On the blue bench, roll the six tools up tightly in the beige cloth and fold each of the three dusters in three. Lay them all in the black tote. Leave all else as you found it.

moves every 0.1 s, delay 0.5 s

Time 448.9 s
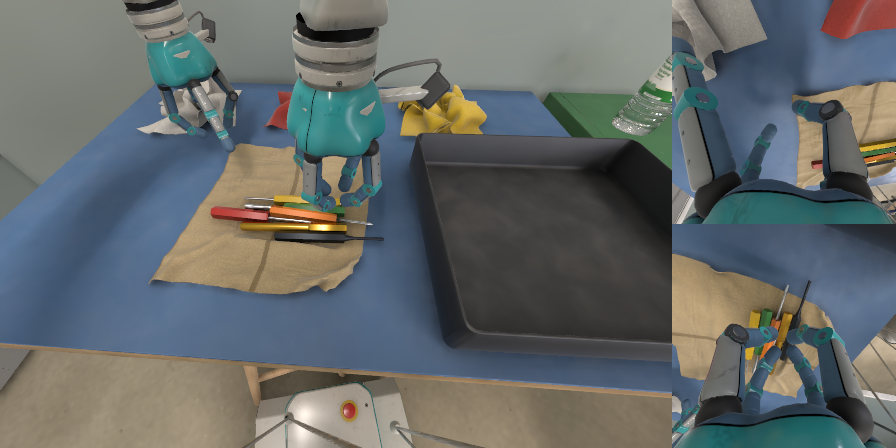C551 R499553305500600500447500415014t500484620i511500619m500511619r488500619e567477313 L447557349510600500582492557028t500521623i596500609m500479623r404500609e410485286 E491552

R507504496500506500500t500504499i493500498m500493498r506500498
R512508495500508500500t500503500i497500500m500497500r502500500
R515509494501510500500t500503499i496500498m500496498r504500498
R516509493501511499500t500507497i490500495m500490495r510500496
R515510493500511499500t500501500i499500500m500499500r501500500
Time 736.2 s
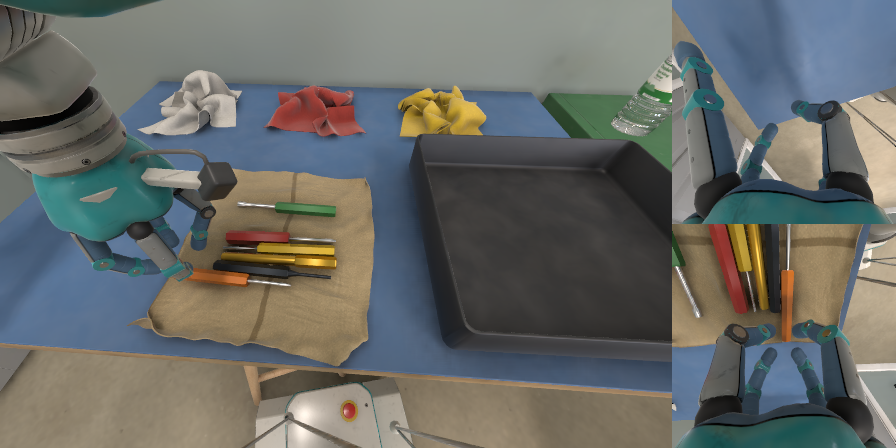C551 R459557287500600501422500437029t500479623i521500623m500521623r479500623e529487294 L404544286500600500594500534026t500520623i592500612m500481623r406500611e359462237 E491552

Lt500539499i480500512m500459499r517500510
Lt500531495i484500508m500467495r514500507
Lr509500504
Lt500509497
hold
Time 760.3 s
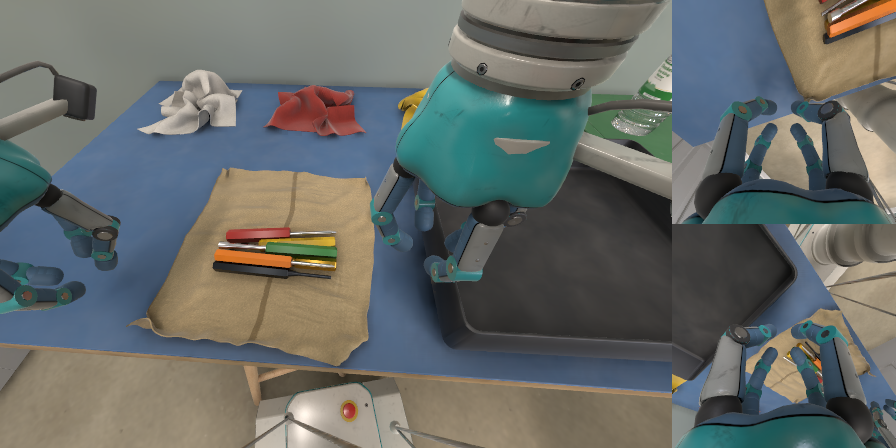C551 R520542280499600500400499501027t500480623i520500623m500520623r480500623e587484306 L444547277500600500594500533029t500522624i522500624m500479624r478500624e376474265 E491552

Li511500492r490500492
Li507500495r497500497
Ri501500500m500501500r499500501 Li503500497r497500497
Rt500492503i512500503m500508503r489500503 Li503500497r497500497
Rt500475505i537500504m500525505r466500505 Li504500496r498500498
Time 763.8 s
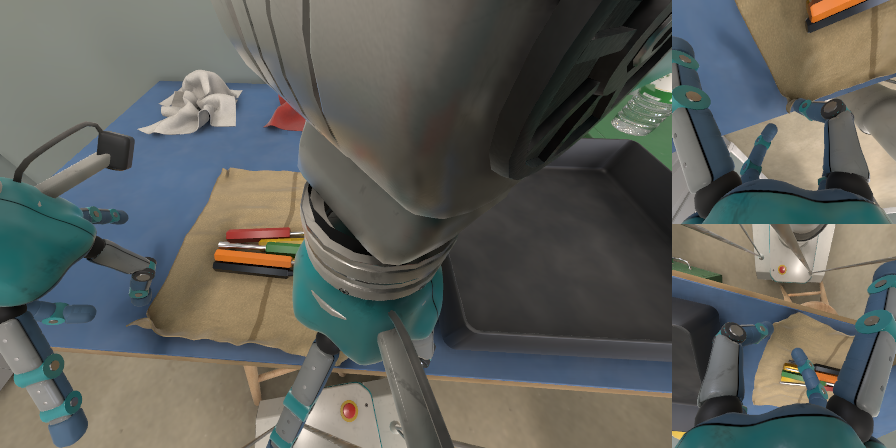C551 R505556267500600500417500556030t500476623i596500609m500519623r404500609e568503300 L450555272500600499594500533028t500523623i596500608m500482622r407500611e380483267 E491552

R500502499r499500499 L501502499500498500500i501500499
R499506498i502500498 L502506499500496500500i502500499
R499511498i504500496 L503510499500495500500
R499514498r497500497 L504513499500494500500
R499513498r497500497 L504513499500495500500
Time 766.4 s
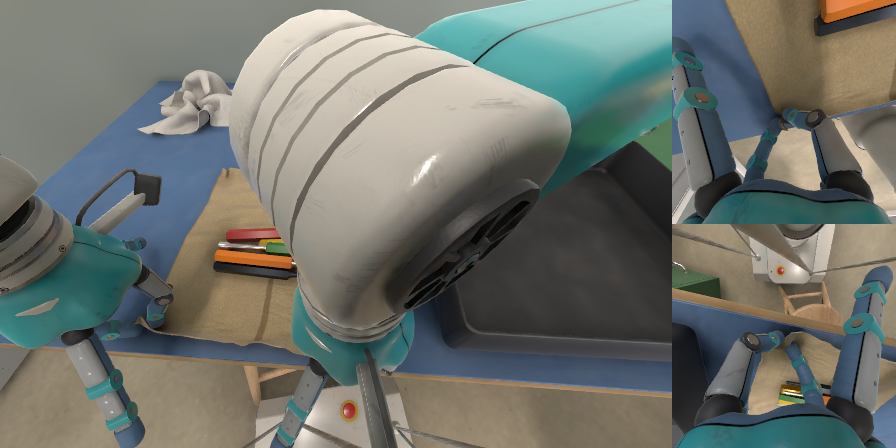C551 R504566266500600501418500557004t500492623i592500612m500510623r404500609e568508297 L452564271500600499591500542002t500507624i597500608m500491624r404500609e383490266 E491552

Rt500509494i502500498m500484492r503500503 Lt500484491i497500502m500521489r502500502
Rt500514490i499500500m500476487r505500504 Lt500479487i494500505m500529483r505500504
R501501499t500516489i497500502m500476485r505500504 Lm500530482r507500505
Ri496500503r505500504 L500500500i495500504r506500505
Rr505500504 Li495500504r505500504
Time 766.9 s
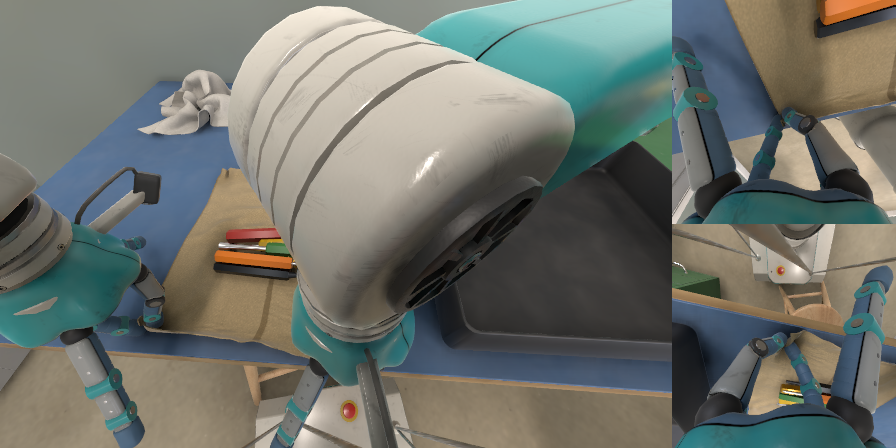C551 R504566266500600501418500557001t500496625i592500612m500511624r404500609e568507297 L452564271500600499591500542000t500506626i597500608m500493628r404500609e383490266 E491552

Ri499500501r505500504 Li495500504r506500504
Rr506500504 Li494500504
Rr505500503 Lr504500503
Lr505500503
Rr504500502 Li497500502
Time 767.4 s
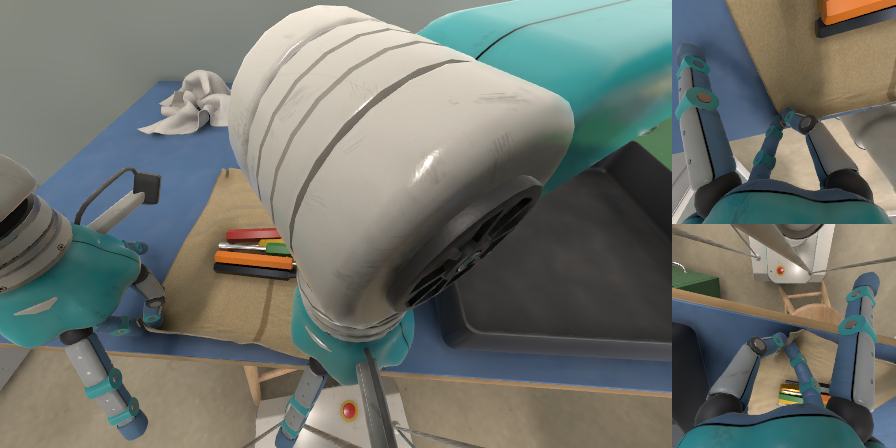C551 R504566266500600501418499557000t500495624i585500617m500509624r410500614e568507297 L452564271500600499591500542000t500506626i590500614m500493628r411500614e383490266 E491552

Rr505500502 Li496500502r501500501
Ri499500500r505500502 Lr501500501
Rr505500502 Li498500501r501500500
Rr504500502 Li498500501r498500499
Ri496500502 Li497500501
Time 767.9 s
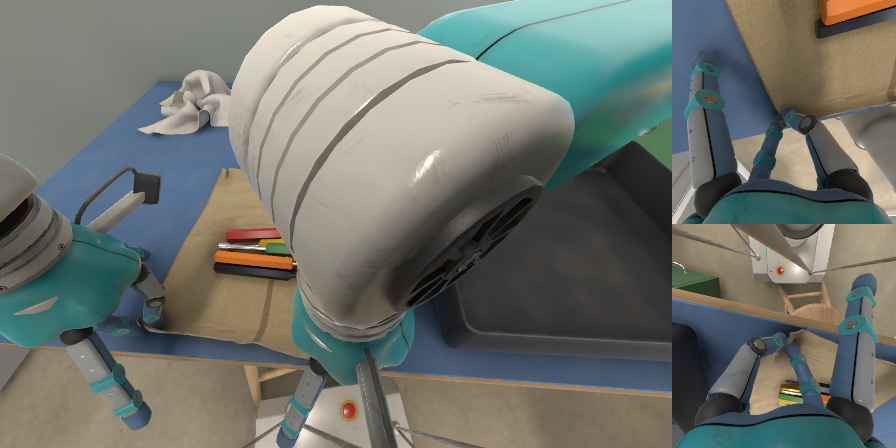C551 R504566266500600501418499557000t500495624i585500617m500509624r418500619e568507297 L452564271500600499591500542000t500506626i583500619m500493628r419500620e383490266 E491552

Ri495500503 Li498500501
Ri494500503 Li498500501
R501500499 L500499500i498500501
R502498499 L500498501
R502496500i497500501 L500496501
R501493502 L500494501
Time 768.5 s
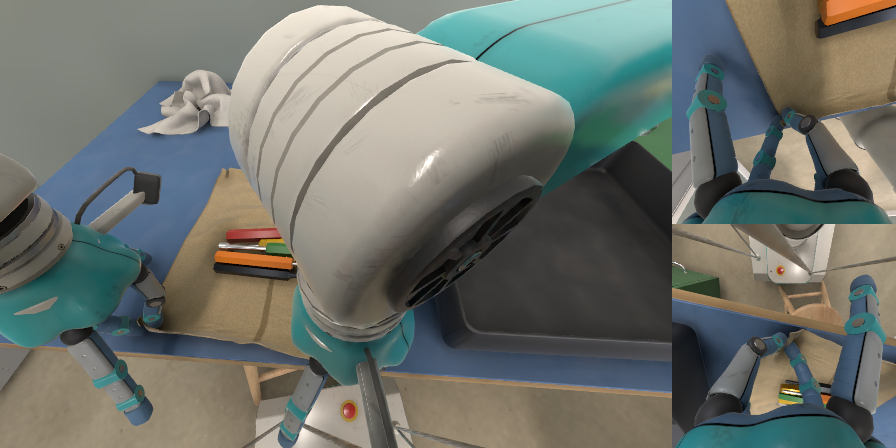C551 R504566266500600501418499557000t500495624i581500619m500509624r425500622e568507297 L452564271500600499591500542000t500506626i578500621m500493628r417500619e383490266 E491552

R501491502 L500493502
R501492501 L500493502
R501493501 L500494501
R501494501 L500496500
L500497500
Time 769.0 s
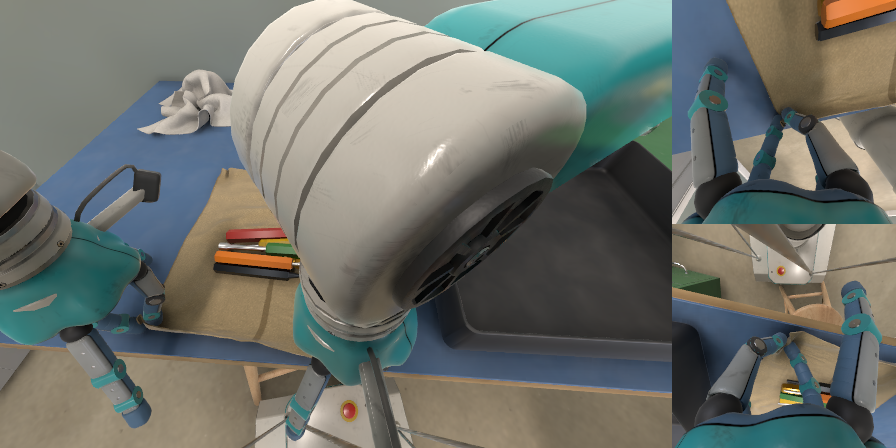C551 R504565266500600500418500557000t500495624i576500622m500509624r425500622e568507298 L452563272500600499591500542000t500506626i576500622m500493628r416500618e383489266 E491552

hold
hold
hold
R501496500 L500497500
R501493502 L500494502
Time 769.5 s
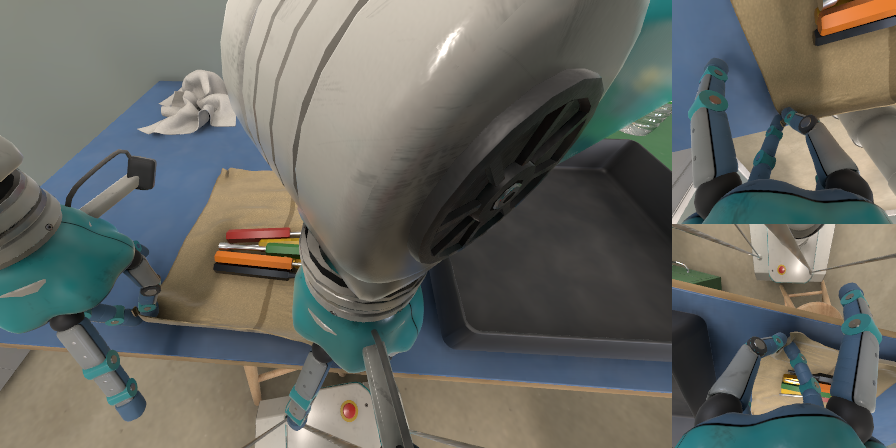C551 R505562267500600500418500557000t500495624i575500622m500509624r425500622e569505299 L452561273500600499591500542000t500506626i576500622m500493628r416500618e382488267 E491552

R502491504 L500492503
R503489505 L500490504
R502488506500499500500 L500490505
R501489507500498500500 L500491507500501501500e501490505
R501490508500497500500 L499491508
R501490509500497500500 L500492507500501500500
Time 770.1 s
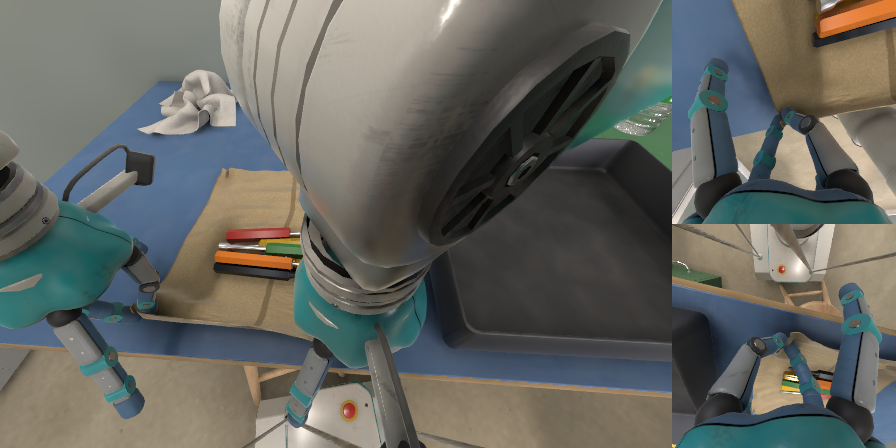C551 R505560268500600500418500557000t500495624i575500622m500509624r425500622e569504299 L452559273500600499591500542000t500506626i576500622m500493628r416500618e382487267 E491552

R501491509500498500500 L500493508501501500500
R501493510500498500500 L500493509
R501493511500498500500 L500494509500501500500
R501493511500498500500 L500495509
R501495511500497500500 L500495510500501500500
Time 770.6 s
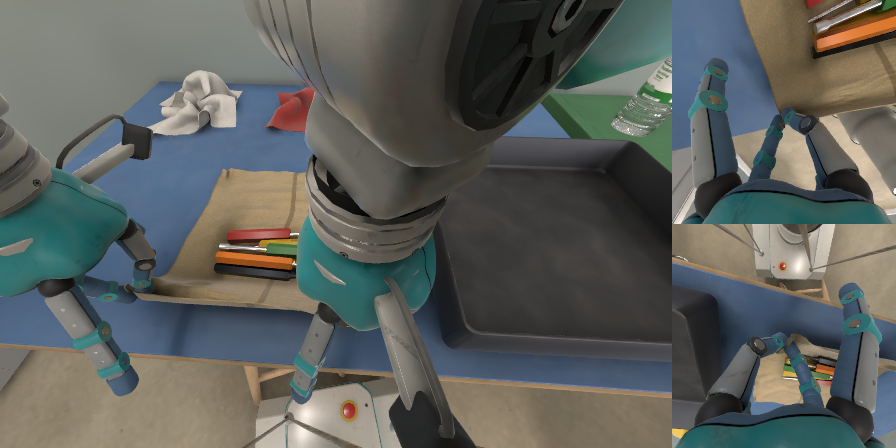C551 R506555272500600500416500554000t500495624i575500622m500509624r425500622e571500302 L452555277500600499591501541000t500506626i576500622m500493628r416500618e383483269 E491552

R501496511 L500496510
R501497512500498499500 L500497510500501500500
R501498512500497499500 L500498510
R501499512500497500500 L500499510500501500500
R501500512500498500500 L500500510
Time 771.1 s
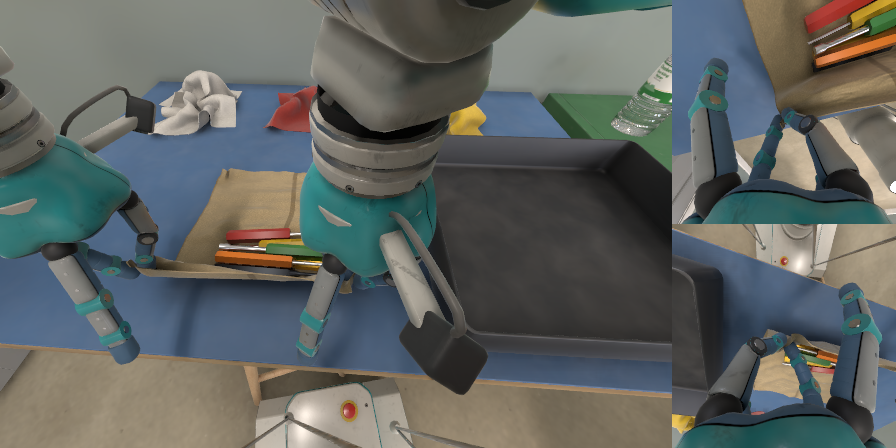C551 R506552278500600500414500551000t500495624i575500622m500509624r425500622e573496304 L452552282500600499592500540000t500506626i576500622m500493628r416500618e383480270 E491552

R501501512500498500500 L500501510501501501500
R501502511500498500500 L500502510501502501500
R501504511500498500500 L500503509
R501505511500497500500 L500503509500501500500
R501506510500497500500 L500504508
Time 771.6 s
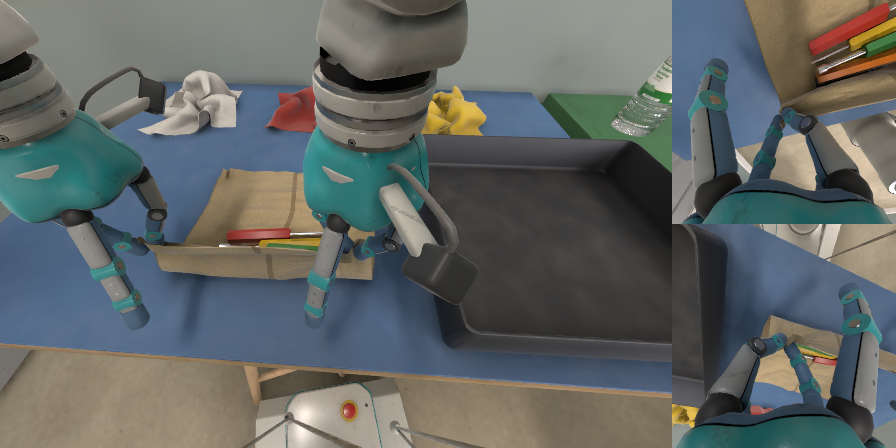C551 R506551286500600500411500546000t500495624i575500622m500509624r425500622e575494305 L452552289500600499592500538000t500506626i576500622m500493628r416500618e385479272 E491552

R502506509501497500500 L500505508500501500500
R502507509501497500500 L500506507
R501509508500497500500 L500507506500502500500
R501509506500497500500 L500507505
R501508505500497500500 L500507504
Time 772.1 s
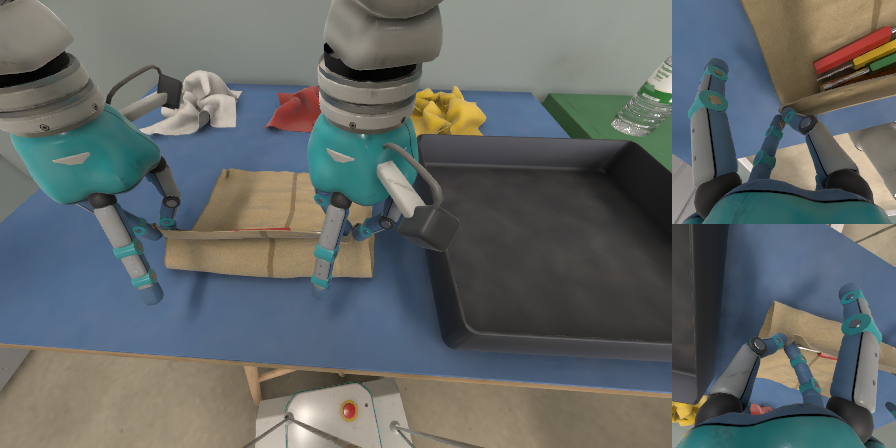C551 R506554292500600500409500543000t500495624i575500622m500509624r425500622e577493305 L452554294500600499593501536000t500506626i576500622m500493628r416500618e387480273 E491552

R501506503500498499500 L500505502500501500500
R501505502500498499500 L499504500
L499502499
hold
hold
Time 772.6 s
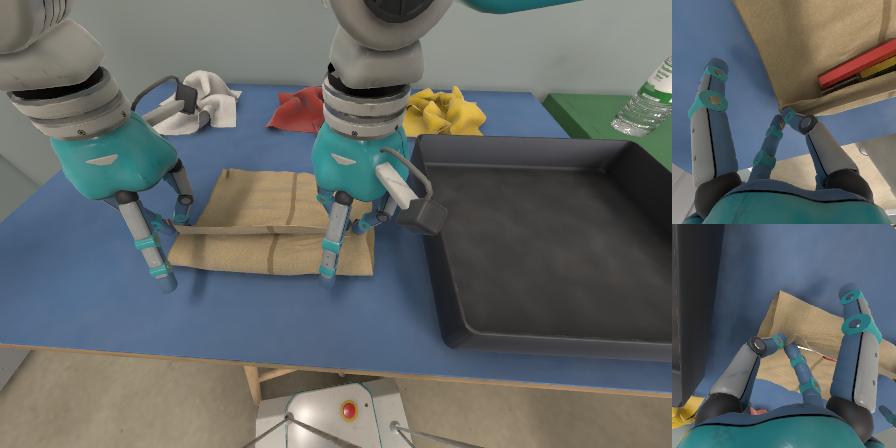C551 R507558296500600500407500537000t500495624i575500622m500509624r425500622e577494304 L452558298500600499594500534000t500506626i576500622m500493628r416500618e389482274 E491552

hold
hold
hold
hold
R501496496501501500500 L499496496
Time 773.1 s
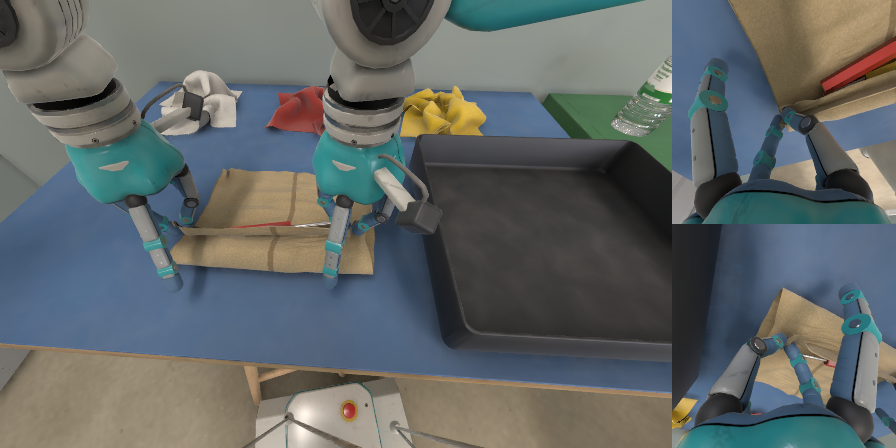C551 R507560297500600500406500535000t500495624i575500622m500509624r425500622e577494304 L452559298500600499594500534000t500506626i576500622m500493628r416500618e389483274 E491552

R501491492 L499492493
R501487487500502500500 L499489489501499500500
R501485483500503500500e498494503 L499487486500498500500
R500486480500504500500e496496502 L499488483500498500500
R500489479500504499500 L499490482500498501500
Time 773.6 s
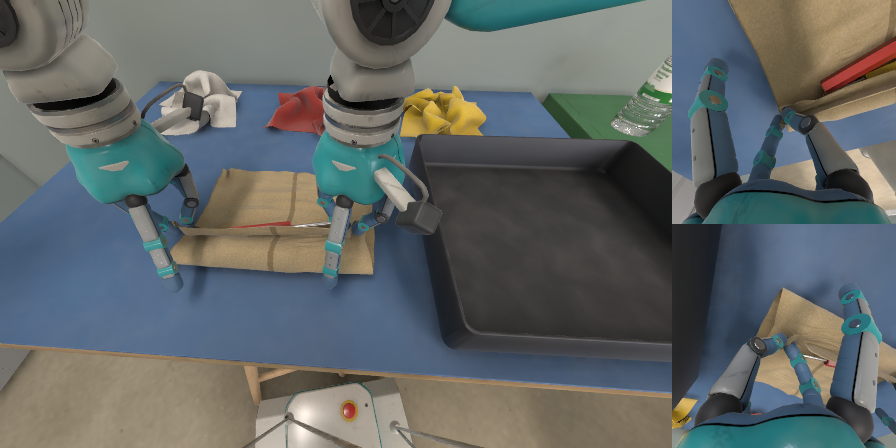C551 R507560297500600500407500535000t500495624i575500622m500509624r425500622e577494304 L452559298500600499594500534000t500506626i576500622m500493628r416500618e389483274 E491552

R499493477500505499500 L499493481500498501500
R499496476500505500500 L499495480500498500500
R499500476500506500500 L499499480500498500500
R500505477500506500500 L500503480500498500500
R499508478500506500500 L499506481500498500500e498504497
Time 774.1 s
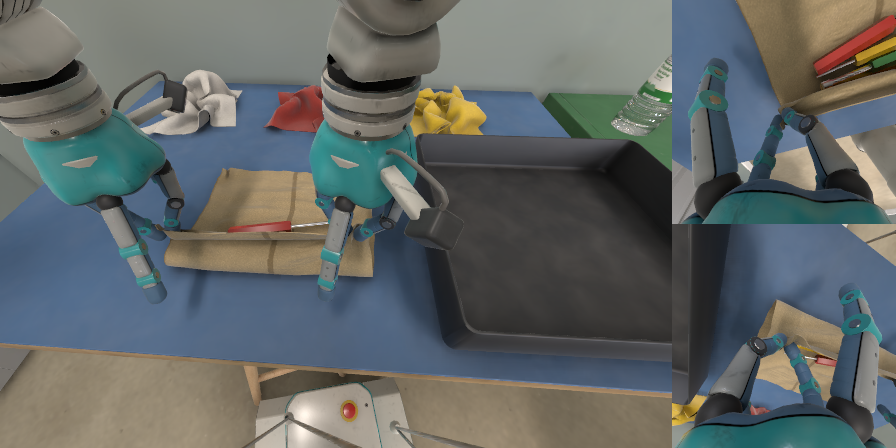C551 R506553288500600500409500541000t500495624i575500622m500509624r425500622e576492305 L452553291500600500593500536000t500506626i576500622m500493628r416500618e386480272 E491552

R499510480500506500500 L499507482500498500500
R499513483500504500500 L500509484500498500500
R499516485500503500500 L500512486
R499516487500503500500 L500512489500499500500
R499515490500503500500 L500511490
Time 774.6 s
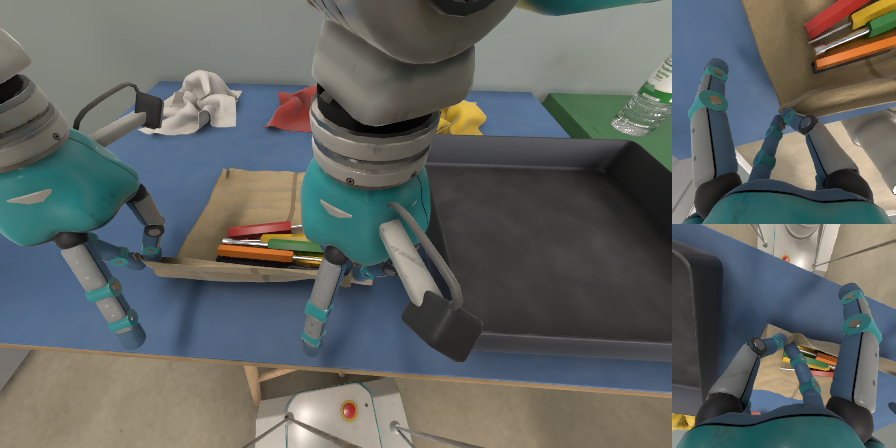C551 R506554277500600500413500550000t500495624i575500622m500509624r425500622e572498303 L452554281500600500592500539000t500506626i576500622m500493628r416500618e383482270 E491552

R499511492 L500508492
R500508494500501500500 L500505494500499500500
R500503497 L500502496
R500500499
hold
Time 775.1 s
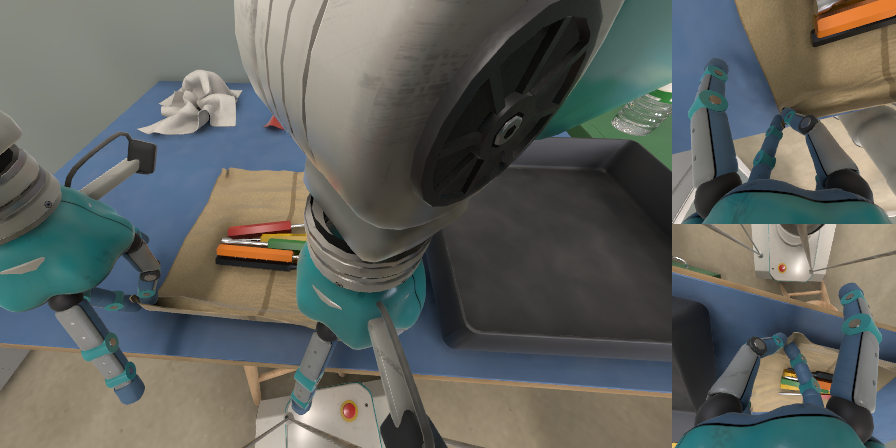C551 R505562268500600500417500556000t500495624i575500622m500509624r425500622e570505299 L452560274500600500591500542000t500506626i576500622m500493628r416500618e383487268 E491552

hold
Rt500513491i502500499m500479487r498500499
Rt500502496i510500495m500491493r490500495 L500499500
Rt500490499i516500491m500505498r482500489
Rt500486499i515500491m500511499
Rt500486500i511500492m500513500r489500492
Rt500492500i508500494m500509501r493500494
Rm500504501
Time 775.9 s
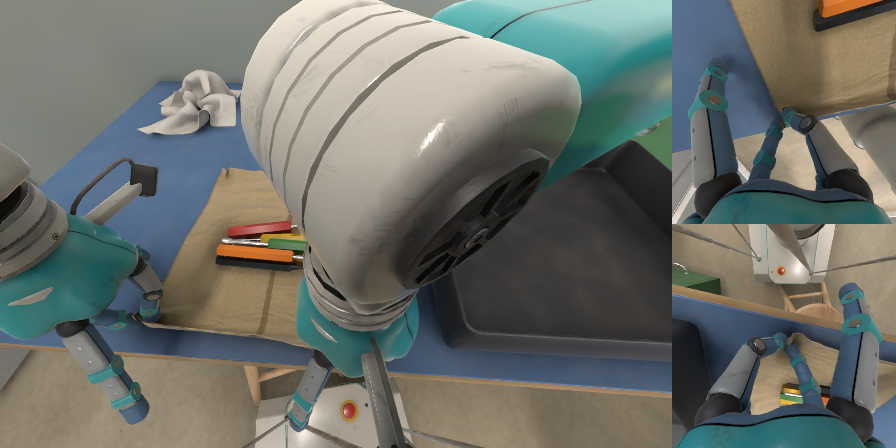C551 R505566267500600500418500557000t500495624i576500621m500509624r424500622e569507298 L451563272500600500590500543000t500506626i576500622m500493628r416500618e383489267 E491552

Rt500500501
R500499499
hold
hold
hold
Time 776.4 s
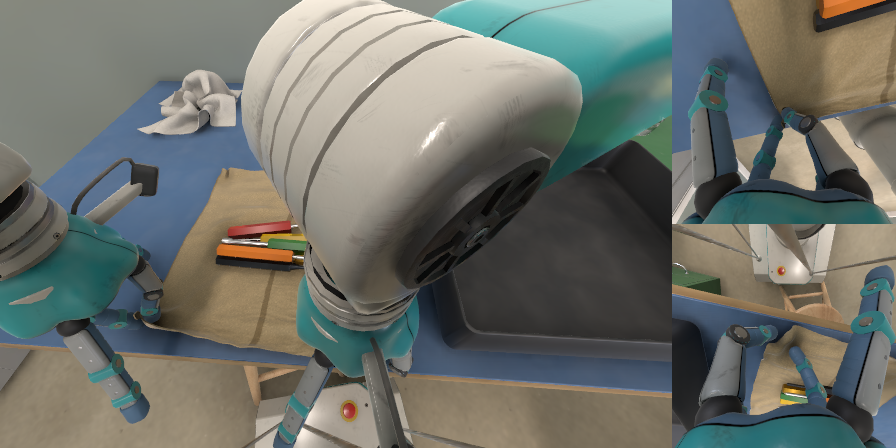C551 R505566267500600500418500557027t500480623i595500609m500520623r405500609e569507298 L451563272500600500590501543000t500506626i576500622m500493628r416500618e383489267 E491552

R501492499
R501485499
R501481502500497500500
R502480506500494500500
R502484509500490500500
R501488511500486500500
R501490512500484500500
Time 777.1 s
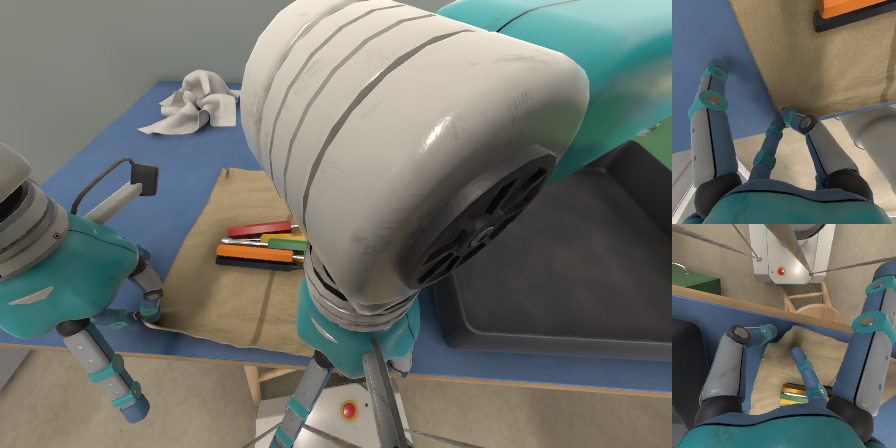C551 R505564266500600500418500557027t500480624i596500609m500520623r404500608e569506298 L451563272500600500590501543000t500506626i576500622m500493628r416500618e383489267 E491552

R501489513500483500500
R502489514500483500500
R502489515500484500500
R501489515500484500500
R501489514500484500500
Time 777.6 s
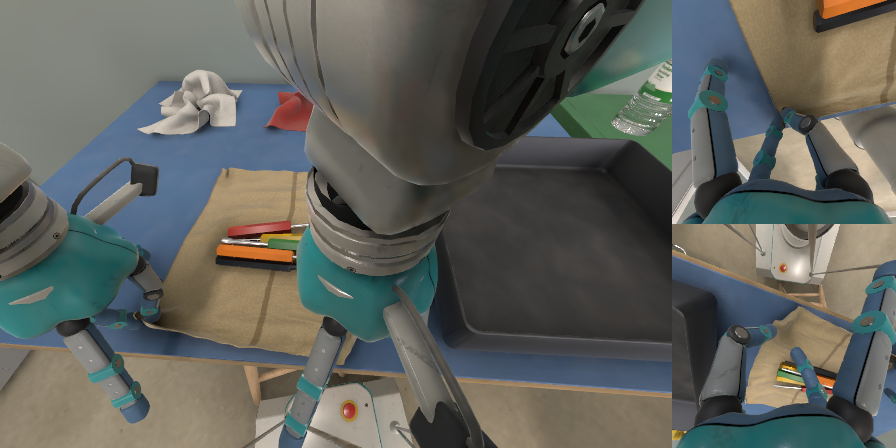C551 R506555271500600500409500542027t500480624i596500609m500520623r404500608e570498303 L451563272500600500590500543000t500506626i576500622m500493628r416500618e383489267 E491552

R501490513500485500500
R501490512500487500500
R501492508500490500500
R501494505501493500500
R501497503
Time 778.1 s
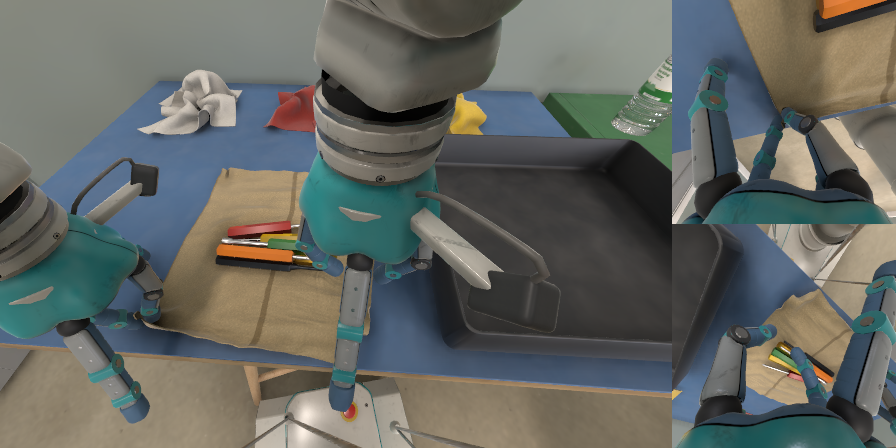C551 R506550279500600500401500511027t500480624i596500609m500520623r404500608e573489306 L451563272500600500590500543000t500506626i576500622m500493628r416500618e383489267 E491552

R500498501500499500500
R500499499
R500499499
hold
Rt500492502i497500502m500507502r503500503
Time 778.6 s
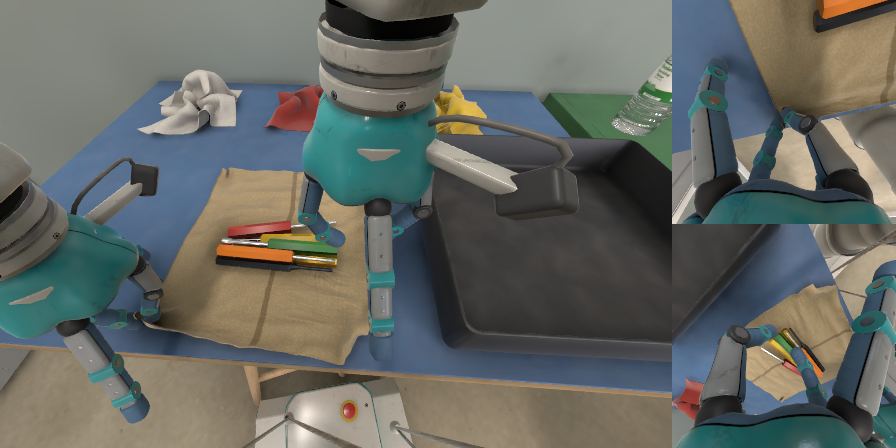C551 R507546285500600500400500491027t500480624i596500609m500520623r404500608e574485308 L451563272500600500590500543000t500506626i576500622m500493628r416500618e383489267 E491552

Rt500475505i489500508m500524505r510500508
Rt500462503i482500512m500542503r518500513
Rt500458498i481500512m500545498r520500513
Rt500470495i485500508m500532495r516500509
Rt500483495m500517495r509500504
hold
Rt500498499
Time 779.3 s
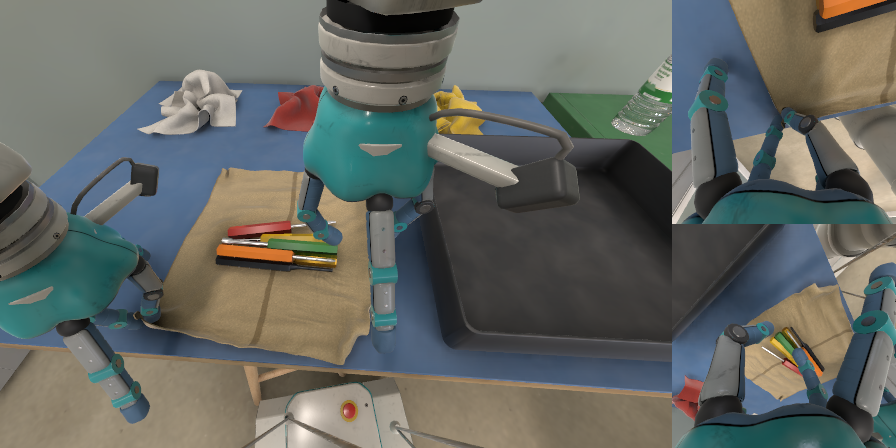C551 R507546285500600500400500491055t500465628i590500613m500533627r409500613e574485308 L451563272500600500590500543000t500506626i576500622m500493628r416500618e383489267 E491552

hold
R500499500500499500500t500505500i496500500m500496500r504500500
R498499502500497500500t500513500i488500500m500488500r512500500
R497500505500493500500t500512500i488500500r512500500
R495501509500489500500t500510500i489500500m500490500r511500500
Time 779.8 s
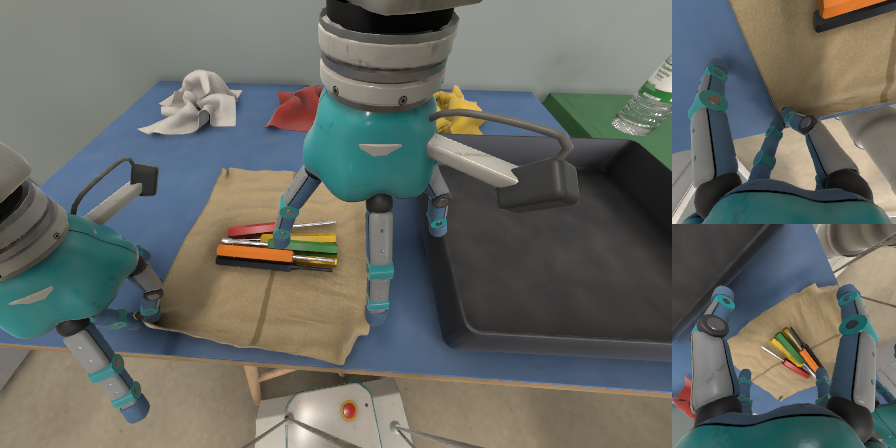C551 R507546285500600500400500491126t500428623i573500623m500572623r427500623e574485308 L451563272500600500590500543000t500506626i576500622m500493628r416500618e383489267 E491552

R493502512500486500500t500506500i489500500m500490500r511500500
R492502512500485500500t500505500i489500500m500489500r511500500
R492502512500485500500t500504500i489500500m500490500r511500500e493493502
R492502512500484500500t500505500i489500500m500490500r511500500
R492502512500484500500t500507500i489500500m500489500r511500500
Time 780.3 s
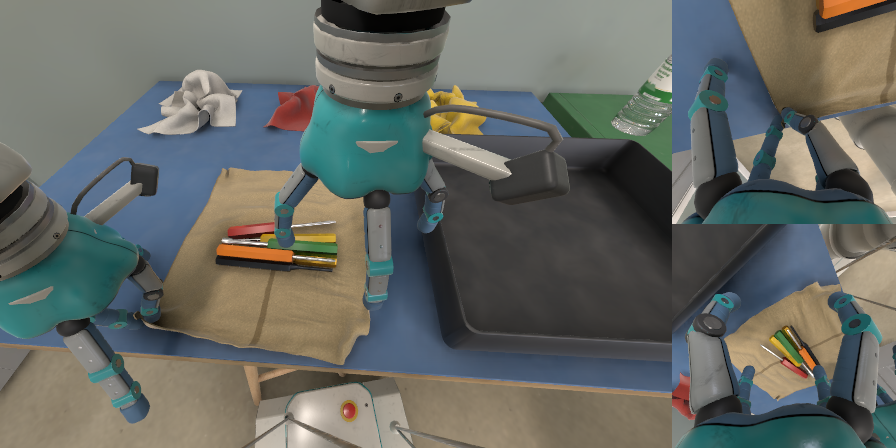C551 R506547287500600500401500483109t500439623i561500624m500561624r439500624e574484308 L451563272500600500590500543000t500506626i576500622m500493628r416500618e383489267 E491552

R493502512500485500500t500508500i488500500m500489500r511500500
R493502512500485500500t500509500i488500500m500488500r512500500
R493503510500486501500t500509500i488500500m500488500r513500500
R494505509500487501500t500511500i487500500m500487500r513500500
R495507509500489500500t500512500i487500500m500487500r513500500
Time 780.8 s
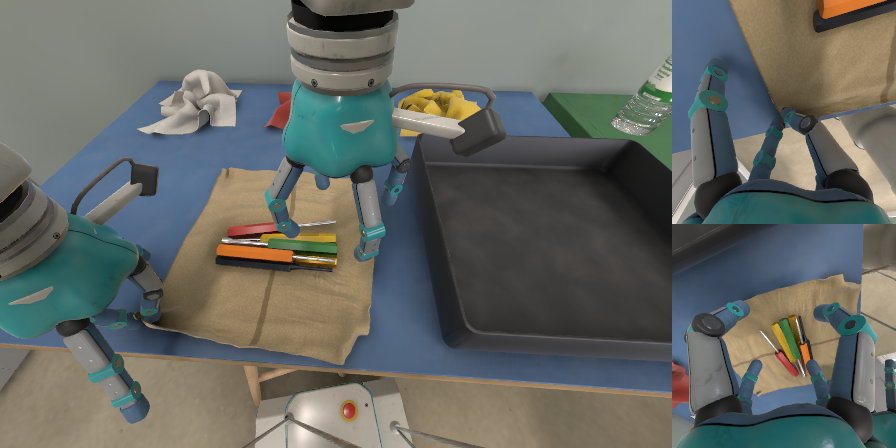C551 R501549295500600500412500453083t500449623i544500624m500545624r456500624e570481309 L451563272500600500590501543000t500506626i576500622m500493628r416500618e383489267 E491552

R495509509500491500500t500512499i487500499m500486499r513500499
R496510508500491500500t500513499i493500499m500493499r507500499
R497509506501492500500t500512500i495500500m500494500r505500500
R497506505501494500500i499500500m500499500r501500500
R498504503500495500500t500502499i492500497m500492497r508500497
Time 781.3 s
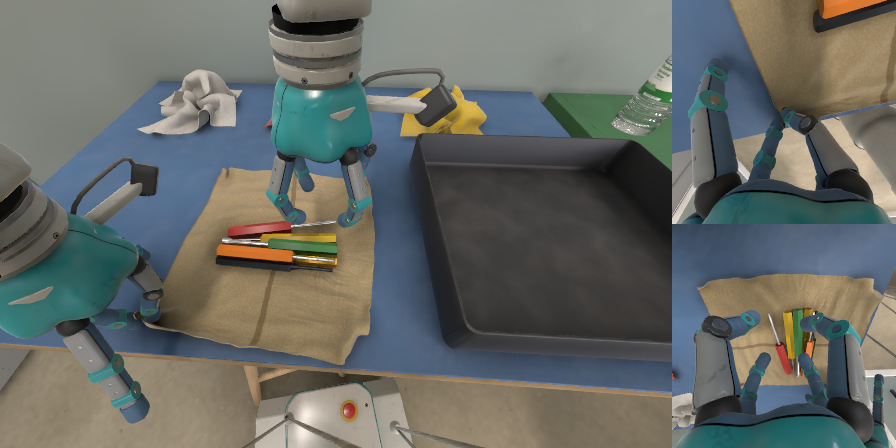C551 R498551300500600500426500433055t500462623i528500624m500530624r472500624e567481309 L451563272500600500590501543000t500506626i576500622m500493628r416500618e383489267 E491552

R499501501t500503500i499500500m500498500r501500500
Rt500504499i495500498m500495498r505500498
Rt500509497i491500496m500490496r510500496
Rt500502501i502500501m500501501r498500501
Rt500499501m500504502
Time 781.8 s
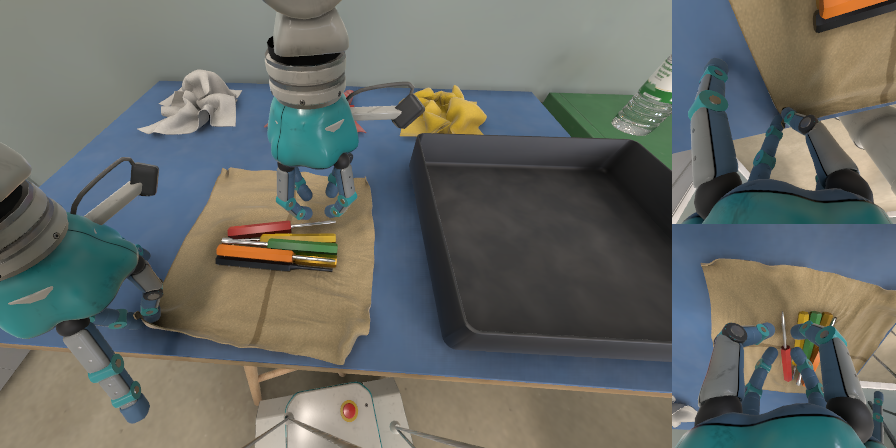C551 R496556305500600500436500423027t500479623i519500623m500520623r481500623e565483308 L451563272500600500590500543000t500506626i576500622m500493628r416500618e383489267 E491552

hold
hold
hold
R500502499
R500504499
